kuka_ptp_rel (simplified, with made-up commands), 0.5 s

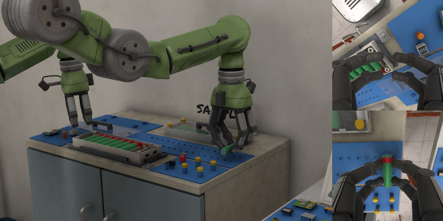R joints 10 -6 53 50 139 120 -140, 512 -276 35, 0 0 -100, -1 -100 0, 12, tips 18 -14 146, 18 14 146, -18 13 146, -18 -15 146. L joints -10 -21 37 94 134 134 16, 406 123 46, 4 -8 -100, 58 81 -4, 14, tips 18 15 131, 18 -15 130, -18 -15 131, -18 15 131. Torso joints 808. Base. Camera -505 -939 427, 74 63 -24, 64 -77 -4

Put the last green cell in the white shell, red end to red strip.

R: PTP_REL {A1 -11.92, A2 -14.88, A3 9.14, A4 11.34, A5 -5.45, A6 9.02, A7 6.42}
R: GRIP(0.0)
L: PTP_REL {A1 15.74, A2 1.92, A3 -1.48, A4 -1.29, A5 -5.04, A6 2.36, A7 11.86}
L: GRIP(13.4)
